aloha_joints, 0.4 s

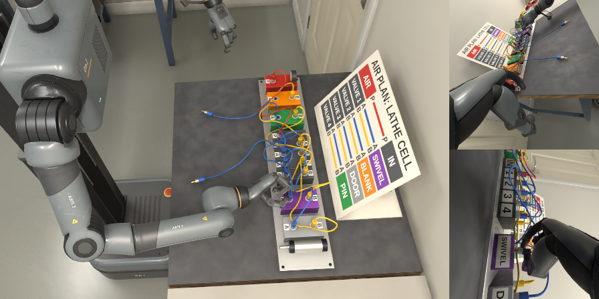R joints -1 35 -17 89 -151 -4 129, 609 -231 70, 84 -31 -44, 48 79 37, 0, tips 10 36 107, 25 57 112, 6 46 63, -14 43 57. L joints 77 103 -124 107 -19 26 79, 436 355 122, 0 1 -100, -57 82 0, 39, tips 17 -8 116, 27 -85 117, 6 -44 75, -13 -40 66. Torso joints 723. Base. Camera 451 -738 1137, -2 54 -84, 100 -4 -5
[1.348, 1.789, -2.164, 1.870, -0.336, 0.459, 1.386, 0.41, 0.017, -0.008, 0.116, 0.027, -0.085, 0.117, 0.006, -0.044, 0.075, -0.013, -0.040, 0.066, -0.023, 0.612, -0.291, 1.560, -2.631, -0.070, 2.252, 0.00, 0.010, 0.036, 0.107, 0.025, 0.057, 0.112, 0.006, 0.046, 0.063, -0.014, 0.043, 0.057, 0.723, 0.000, 0.000, 0.000]

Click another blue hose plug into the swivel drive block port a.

[1.354, 1.783, -2.165, 1.867, -0.344, 0.459, 1.400, 0.42, 0.017, -0.008, 0.116, 0.027, -0.085, 0.118, 0.006, -0.044, 0.075, -0.013, -0.040, 0.066, 0.002, 0.645, -0.359, 1.477, -2.473, -0.137, 2.136, 0.00, 0.021, 0.057, 0.094, 0.023, 0.031, 0.090, 0.006, 0.046, 0.063, -0.014, 0.043, 0.057, 0.722, 0.000, 0.000, 0.000]
